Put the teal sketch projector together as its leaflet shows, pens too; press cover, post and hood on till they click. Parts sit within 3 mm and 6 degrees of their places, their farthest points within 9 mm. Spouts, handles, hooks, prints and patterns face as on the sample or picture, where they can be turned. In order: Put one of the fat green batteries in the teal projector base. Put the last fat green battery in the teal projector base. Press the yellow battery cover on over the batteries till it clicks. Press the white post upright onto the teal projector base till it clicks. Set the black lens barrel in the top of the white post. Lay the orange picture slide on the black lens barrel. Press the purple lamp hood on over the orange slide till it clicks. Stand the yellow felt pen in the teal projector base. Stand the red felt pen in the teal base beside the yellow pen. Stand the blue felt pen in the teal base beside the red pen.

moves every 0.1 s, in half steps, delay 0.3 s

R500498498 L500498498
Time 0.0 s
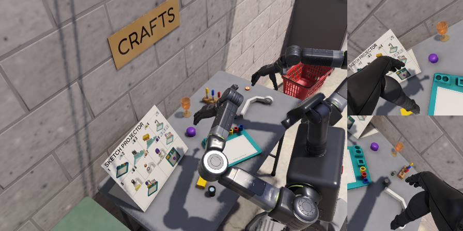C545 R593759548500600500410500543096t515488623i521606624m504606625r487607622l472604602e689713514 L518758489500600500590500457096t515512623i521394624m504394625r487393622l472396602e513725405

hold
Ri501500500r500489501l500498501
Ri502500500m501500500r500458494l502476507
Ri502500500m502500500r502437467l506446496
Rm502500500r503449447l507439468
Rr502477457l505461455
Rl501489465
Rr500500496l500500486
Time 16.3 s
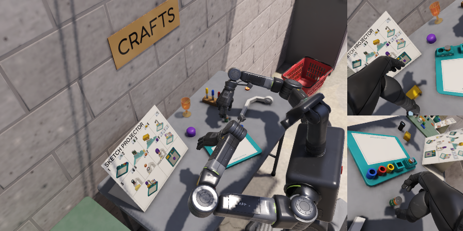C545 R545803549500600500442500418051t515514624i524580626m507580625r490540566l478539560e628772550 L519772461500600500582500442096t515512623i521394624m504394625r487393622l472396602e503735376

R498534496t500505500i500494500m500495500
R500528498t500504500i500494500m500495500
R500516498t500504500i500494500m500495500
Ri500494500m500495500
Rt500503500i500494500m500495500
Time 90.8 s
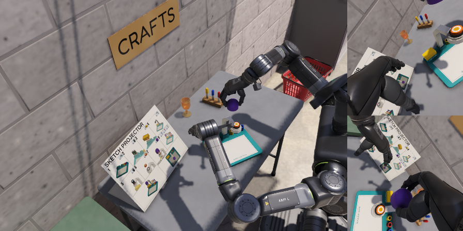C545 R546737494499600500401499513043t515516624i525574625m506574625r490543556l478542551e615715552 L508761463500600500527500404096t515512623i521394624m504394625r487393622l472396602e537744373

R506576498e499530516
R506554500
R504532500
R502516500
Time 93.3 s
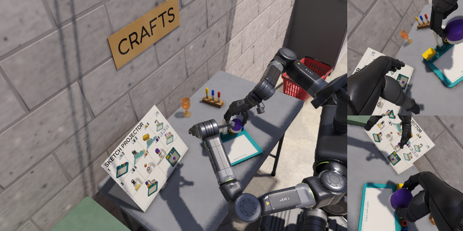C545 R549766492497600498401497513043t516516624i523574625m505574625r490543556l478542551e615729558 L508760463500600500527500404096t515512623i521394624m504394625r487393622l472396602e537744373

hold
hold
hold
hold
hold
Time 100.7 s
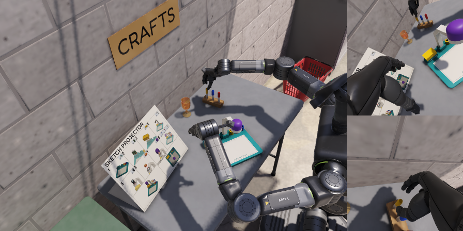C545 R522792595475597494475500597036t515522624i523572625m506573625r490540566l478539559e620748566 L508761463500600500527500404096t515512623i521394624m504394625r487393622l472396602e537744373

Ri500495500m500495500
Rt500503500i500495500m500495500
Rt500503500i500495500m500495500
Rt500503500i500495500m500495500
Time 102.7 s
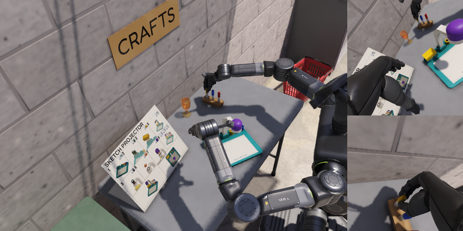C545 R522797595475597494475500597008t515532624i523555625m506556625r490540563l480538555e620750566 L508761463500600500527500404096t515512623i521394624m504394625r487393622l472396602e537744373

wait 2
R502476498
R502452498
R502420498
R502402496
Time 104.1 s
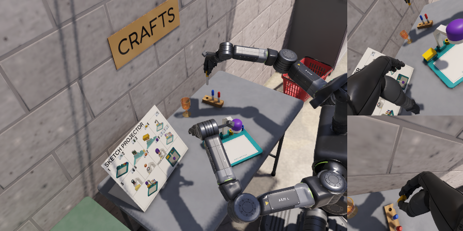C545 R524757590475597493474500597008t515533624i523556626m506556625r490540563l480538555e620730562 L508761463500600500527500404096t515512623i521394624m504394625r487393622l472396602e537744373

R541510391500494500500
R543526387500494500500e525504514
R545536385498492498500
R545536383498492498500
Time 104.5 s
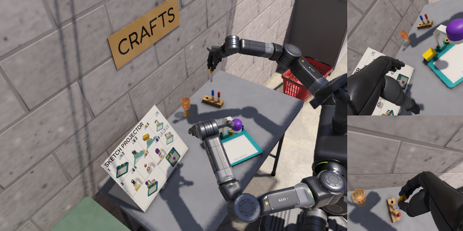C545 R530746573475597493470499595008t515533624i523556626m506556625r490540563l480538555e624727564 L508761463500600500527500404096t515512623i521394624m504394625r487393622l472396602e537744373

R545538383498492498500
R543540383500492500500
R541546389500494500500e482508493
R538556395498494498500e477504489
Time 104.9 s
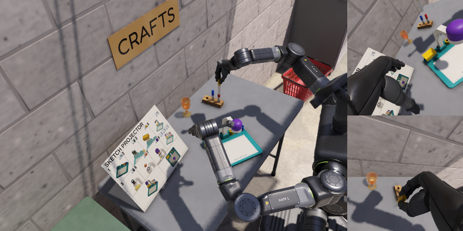C545 R538753551475597492466499594008t515533624i523556626m506556625r490540563l480538555e627729566 L508760463500600500527500404096t515512623i521394624m504394625r487393622l472396602e537744373

R533570412498494498500
R528582428
R521590451
R512584471500498500500
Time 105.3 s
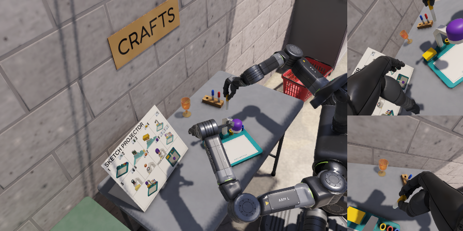C545 R546762530476597491462499592008t515533624i523556626m506556625r490540563l480538555e623730564 L508761463500600500527500404096t515512623i521394624m504394625r487393622l472396602e537744373

R507566488
R504546496
R502524498
R502512500
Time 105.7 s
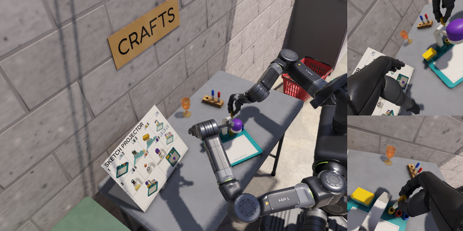C545 R549780521476597491460499592008t515533624i523556626m506556625r490540563l480538555e619738564 L508761463500600500527500404096t515512623i521394624m504394625r487393622l472396602e537744373

hold
hold
hold
hold
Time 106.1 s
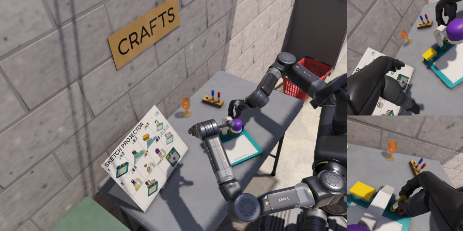C545 R549785521476597491460499592008t515533624i523556626m506556625r490540563l480538555e619740564 L508761463500600500527500404096t515512623i521394624m504394625r487393622l472396602e537744373

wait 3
R502500502
R500504504502500498500
R500510504
R500514502e498498498
R502516500e498502498
R504516498
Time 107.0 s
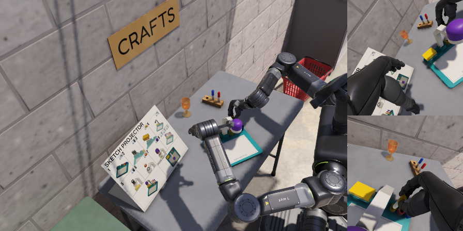C545 R549785521477597491460499592008t515533624i523556626m506556625r490540563l480538555e619740564 L508761463500600500527500404096t515512623i521394624m504394625r487393622l472396602e537744373

R504520498
R502524500
R502524500
R502522500
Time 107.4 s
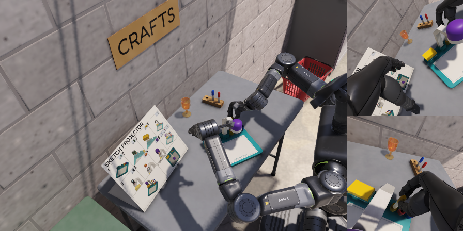C545 R549789521477597491460499592008t515533624i523556626m506556625r490540563l480538555e619741564 L508761463500600500527500404096t515512623i521394624m504394625r487393622l472396602e537744373

hold
R502504500
hold
hold
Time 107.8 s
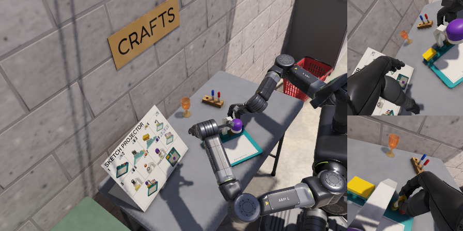C545 R549794522477597491460499592008t515533624i523556626m506556625r490540563l480538555e619744565 L508761463500600500527500404096t515512623i521394624m504394625r487393622l472396602e537744373

Rt500506499i499497499m500497499
Rt499500500i500499500m500499500
Rt500499500i500501500m500501500
Rt500499500i500502500m500502500
Rt500498500i500503500m500503500
Rt500497500i500503500m500503500
Rt500496500i500504500m500504500
Rt500498500i500506500m500505500r500500501l500500501
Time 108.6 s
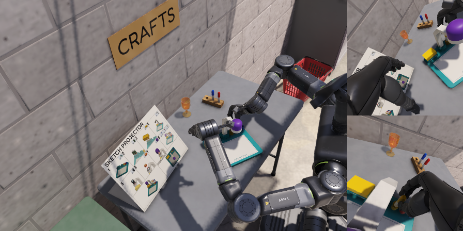C545 R549794522477597491460499592012t515531624i523557626m507558626r490540563l480538555e619744565 L508761463500600500527500404096t515512623i521394624m504394625r487393622l472396602e537744373

Rt500501500r500500502l500500503
Rt500502500
Rr500500502l500501503
Rl500500501
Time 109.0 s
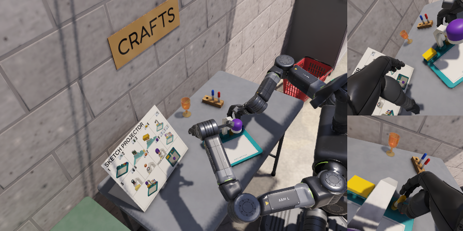C545 R549794522477597491460499592021t515527624i523563626m507563626r490540563l479538556e619744565 L508761463500600500527500404096t515512623i521394624m504394625r487393622l472396602e537744373

Rl500500501
Rl500500501
hold
R502494500t500498500i500502499m500503499
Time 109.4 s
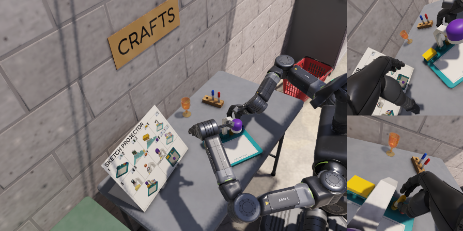C545 R549794522477597491460499592020t515529624i523565626m507564626r490540566l479539559e619744565 L508761463500600500527500404096t515512623i521394624m504394625r487393622l472396602e537744373

R502478500t500492500i500508499m500508499
R502456502t500489500i500511500m500511500
R499430512500502500500e510464501
R496418528500506500500e516458503
R492420561500514502500
R490436591500522500500
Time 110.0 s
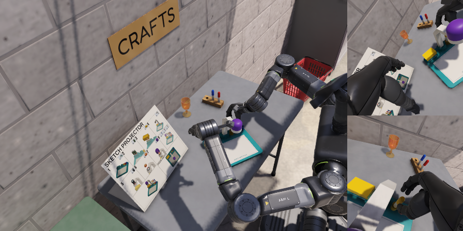C545 R549789522477597491460499592038t515521624i523574625m507573625r490540566l479539559e620740565 L508761463500600500527500404096t515512623i521394624m504394625r487393622l472396602e537744373

R485454611500526500500
R481468619500528500500
R481478621500528502500e521496509
R481482621500530502500e516498507
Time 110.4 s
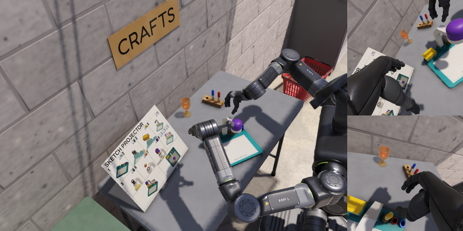C545 R547775535476597494470499595043t515518624i523576626m507575625r490540566l479539559e625735567 L508761463500600500527500404096t515512623i521394624m504394625r487393622l472396602e537744373

R483486619500530502500e508500504
R483496617500528502500e498504500
R485518609500526502500
R486542593500522500500
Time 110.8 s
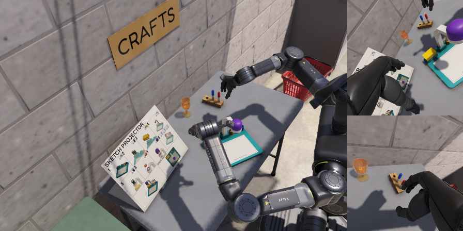C545 R543771560475597498489500599043t515518624i523576626m507575625r490540566l479539559e629735569 L508760463500600500527500404096t515512623i521394624m504394625r487393622l472396602e537744373

R490566567502516500500
R494574538502510502500
R499566514
R500548504
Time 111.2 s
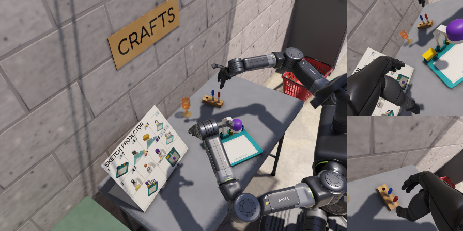C545 R539776581475597501506500600043t515518624i523576626m507575625r490540566l479539559e628739569 L508761463500600500527500404096t515512623i521394624m504394625r487393622l472396602e537744373

R502524498
R502508498
Re496492498
hold
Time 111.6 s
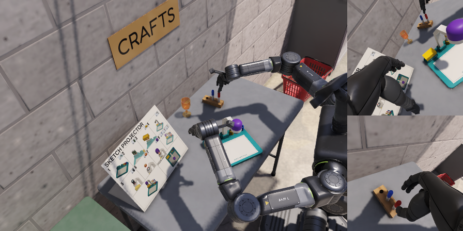C545 R539788584474597503509500600043t515518624i523576626m507575625r490540566l479539559e628744569 L508760463500600500527500404096t515512623i521394624m504394625r487393622l472396602e537744373

hold
hold
hold
hold
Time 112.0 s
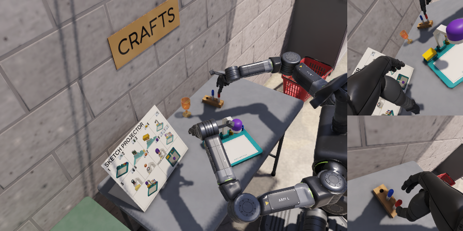C545 R539789584474597503509500600043t515518624i523576626m507575625r490540566l479539559e628743569 L508761463500600500527500404096t515512623i521394624m504394625r487393622l472396602e537744373

R502498496
hold
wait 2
R502508500t500506500i500495500m500495500
R504520500
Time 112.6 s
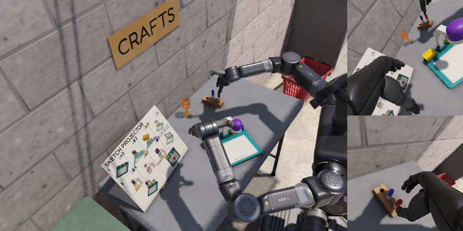C545 R539789584474597503509500600043t515518624i523576626m507575625r490540566l479539559e628743569 L508761463500600500527500404096t515512623i521394624m504394625r487393622l472396602e537744373

R504528500i500494500m500495500
R504528500t500504500i500494500m500495500
R502524500500500498500t500504500i500494500m500495500
R502522500i500494500m500495500
Rt500504500i500494500m500495500
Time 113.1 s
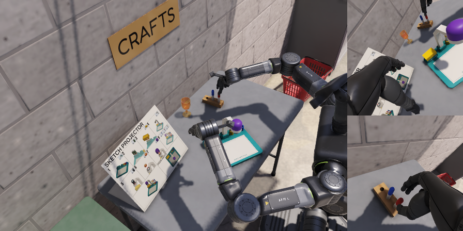C545 R539793584474597503509500600031t515524624i523570626m507570625r490540566l479539559e628746570 L508761463500600500527500404096t515512623i521394624m504394625r487393622l472396602e537744373

Rt500504500i500494500m500495500
R502496498t500504500i500494500m500495500
Rt500504500i500494500m500495500
Rt500504500i500494500m500495500
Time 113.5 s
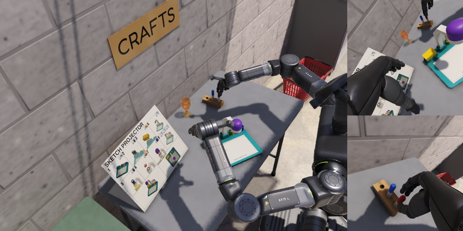C545 R539797584475597503509500600020t515528624i523562626m507564625r490540566l479539559e628747570 L508761463500600500527500404096t515512623i521394624m504394625r487393622l472396602e537744373

Rt500502500m500494500
Rt500499500i500499499m500494500
Rm500494500
Rt500507499i499495499m500499499
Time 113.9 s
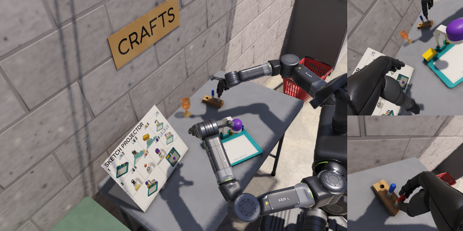C545 R539797584475597503509500600011t515531625i524557626m507557626r490540566l479539559e628747570 L508760463500600500527500404096t515512623i521394624m504394625r487393622l472396602e537744373

Rt501514496i499493498m499498497r500500498l500501498
Rt501513497m499499498r500500497l501500497
Rt501511497i499494498
Rm500497499l501499498
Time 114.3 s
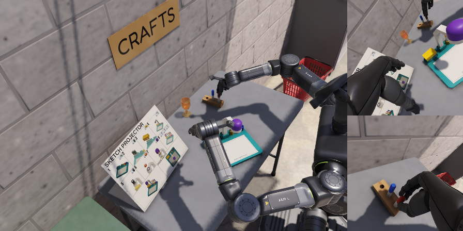C545 R539797584475597503509500600010t515530625i524555626m507554626r490540566l479539559e628747570 L508761463500600500527500404096t515512623i521394624m504394625r487393622l472396602e537744373

Rt502509498l501499498
hold
hold
Rl500500499
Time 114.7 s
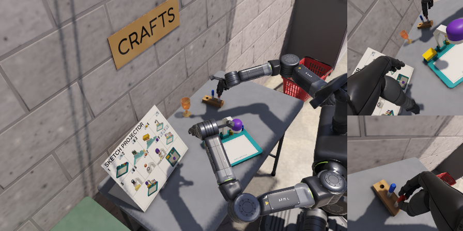C545 R539797584475597503509500600008t514532624i525555626m506555625r491540563l479539556e628747570 L508761463500600500527500404096t515512623i521394624m504394625r487393622l472396602e537744373

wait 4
R502478498
R504454498
R512424495
R527410490500498500500e520462505
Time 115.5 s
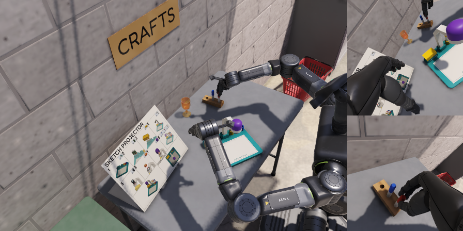C545 R539796584475597502509500600008t514532625i525555626m506555626r491540563l479538555e628747570 L508761463500600500527500404096t515512623i521394624m504394625r487393622l472396602e537744373

R557412476500494500500e551462515
R586430465500492500500e571474522
R608450457500490500500e588490525
R617464453500488500500e596496522
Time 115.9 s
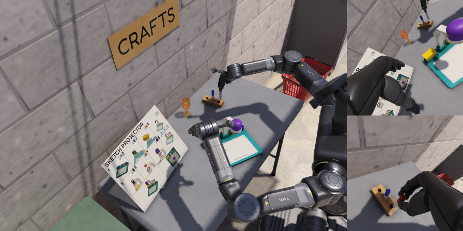C545 R544780582475597502507500600008t514532625i525555626m506555626r491540563l479538555e633740571 L508761463500600500527500404096t515512623i521394624m504394625r487393622l472396602e537744373

R615474445500486500500
R606476431500486498500
R577476411498484498500
R544474393498482498500
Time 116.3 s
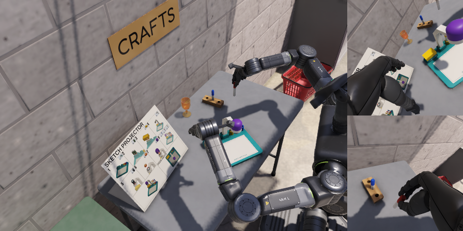C545 R566772573474597501499499600008t514532625i525555626m506555626r491540563l479538555e651739576 L508761463500600500527500404096t515512623i521394624m504394625r487393622l472396602e537744373

R499474384500482498500e449462489 Le500500500
R463476382500484498500e422428475
R439482386500486498500e405408458
R431492392500488498500e401420450
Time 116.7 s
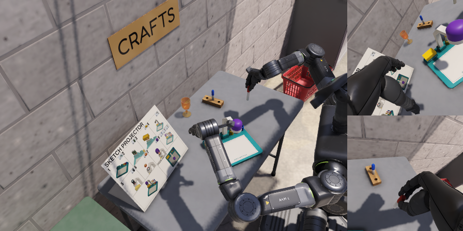C545 R576768554474597498488499599008t514532625i525555626m506555626r491540563l479538555e653736575 L508760464500600500527500404096t515512623i521394624m504394625r487393622l472396602e537744373

R436516404500490500500e403458454
R443542415498490500500e407492460
R460566440498492500500e430514474
R478576465
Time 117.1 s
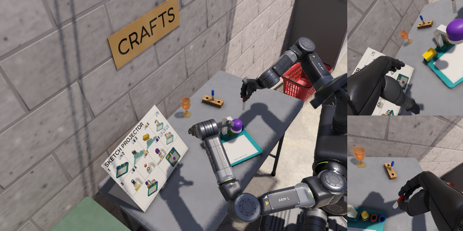C545 R563767533476597496480499598008t514532625i525555626m506555626r491540563l479538555e634722567 L508761463500600500527500404096t515512623i521394624m504394625r487393622l472396602e537744373

R493566486500498502500
R500548494
R502526498
R502512500
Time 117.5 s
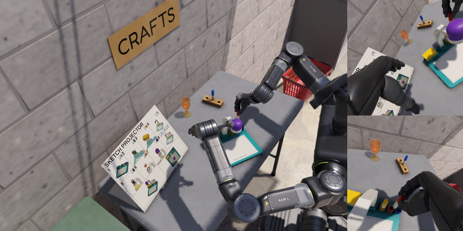C545 R557781524476597495476499597008t514532625i525555626m506555626r491540563l479538555e623726563 L508761463500600500527500404096t515512623i521394624m504394625r487393622l472396602e537744373

hold
hold
hold
hold
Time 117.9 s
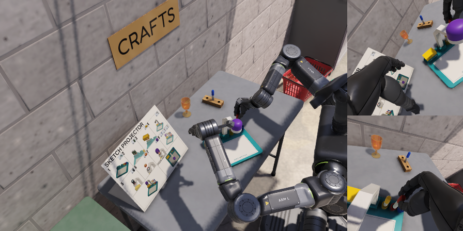C545 R557785524475597495476499597008t514532625i525555626m506555626r491540563l479538555e622728563 L508761463500600500527500404096t515512623i521394624m504394625r487393622l472396602e537744373

hold
hold
R502498502
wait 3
R502500500
R500504502498500502500
R500510502
R502514502
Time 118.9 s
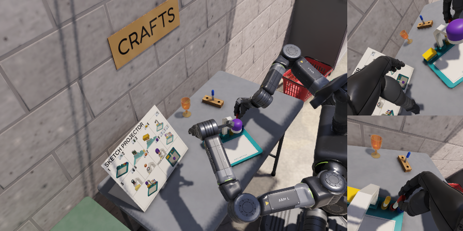C545 R557785524475597495476499597008t514532625i525555626m506555626r491540563l479538555e623728563 L508761463500600500527500404096t515512623i521394624m504394625r487393622l472396602e537744373

R502516500
R502518500
R502520500
R502522500
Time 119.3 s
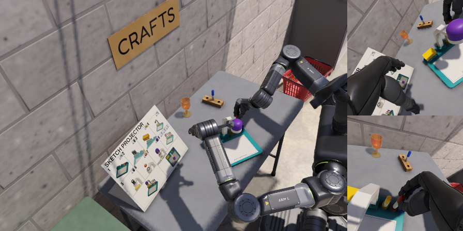C545 R557787525475597494476500597008t514532625i525555626m506555626r491540563l479538555e623730564 L508761463500600500527500404096t515512623i521394624m504394625r487393622l472396602e537744373

R502524500
R502522498
R502512498
hold
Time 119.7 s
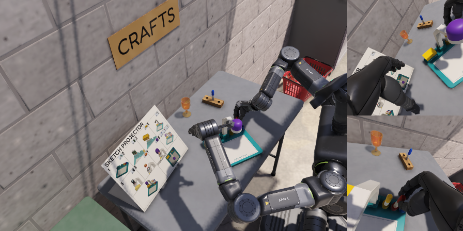C545 R557792525475597494476500597008t514532625i525555626m506555626r491540563l479538555e622732564 L508761463500600500527500404096t515512623i521394624m504394625r487393622l472396602e537744373

hold
R502498500t502507498i499495498m500498499
Rt501502500i500498500m500499500
Rt500499500i500501500m500501500
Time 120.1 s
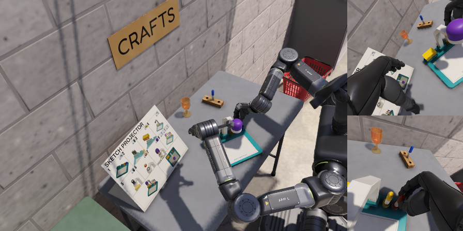C545 R557794525475597494476500597008t514532625i525555626m506555626r491540563l479538555e621733564 L508761463500600500527500404096t515512623i521394624m504394625r487393622l472396602e537744373

Rt500499500i500501500
Rt500498500i499502500m500502500
Rt500498500i500503500m500503500
Rt500495500i499507500m500508500l500500501
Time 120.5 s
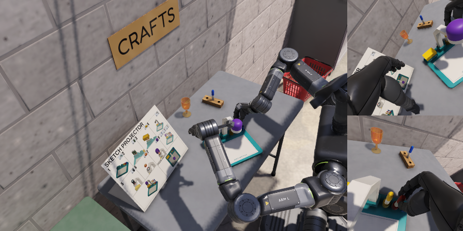C545 R557794525475597494476500597011t514530625i525556626m506556626r491540563l479538555e621734564 L508761463500600500527500404096t515512623i521394624m504394625r487393622l472396602e537744373

Rt500497499i500508499r500500502l500500502
Rt501500499i499506499
Rt501502500r500500502l500500502
Ri499500500
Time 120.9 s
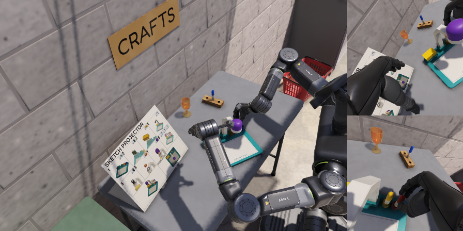C545 R557794525475597494476500597021t514527625i524563626m506563626r491540563l479538556e621734564 L508761463500600500527500404096t515512623i521394624m504394625r487393622l472396602e537744373

Rr499500501l500500501
Ri500499500l500500501
Rr500500501
Rl500501501
hold
R502488500t500495500i500505500m500505500l501501501e502488498
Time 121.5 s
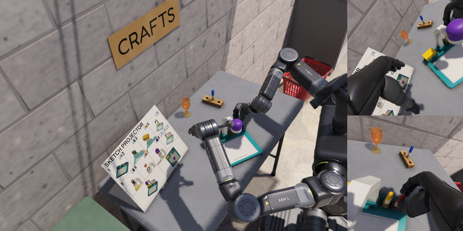C545 R557794525475597494476500597021t515529625i523565625m506565626r490540566l478538558e621734564 L508761463500600500527500404096t515512623i521394624m504394625r487393622l472396602e537744373

R502470500t500490500i500511500m500511500
R500446504t500490500
R495428514502498500500
R486422537502494496500
R474426566504488492500
R463442588503486490500e539486514
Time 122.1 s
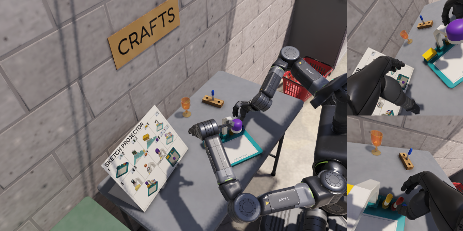C545 R557787525475597494476500597040t515519625i524575625m506575626r490540566l479539559e624729564 L508761463500600500527500404096t515512623i521394624m504394625r487393622l472396602e537744373

R458460603505484490500e535494514
R455474609505482490500e523504511
R455480609507482490500e510510507
R455484609507482490500e502508504
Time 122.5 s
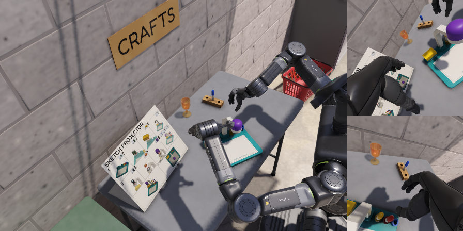C545 R551774539481598494469499595043t515518625i524575625m506576626r490540566l479539559e631726567 L508760463500600500527500404096t515512623i521394624m504394625r487393622l472396602e537744373

R455484609507482490500e492504498
R455488609507482490500
R454496607507482490500
R456516599505484490500
